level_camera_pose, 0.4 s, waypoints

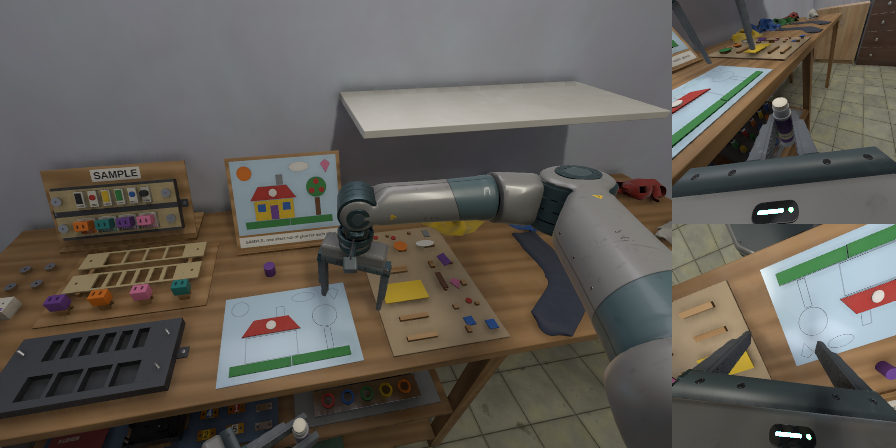R 37 560 421, 0 100 0, -95 0 30, 119. L -56 631 174, 70 42 58, 64 0 -77, 27. Base. Head -12 39. Camera 1406, 0 63 78, 100 0 0
R509640355500600500405500530119 L486658293570542558564500423027 B500500500 E500500

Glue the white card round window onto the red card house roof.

R543641364500600500401500483119 L486658293570542558564500423000
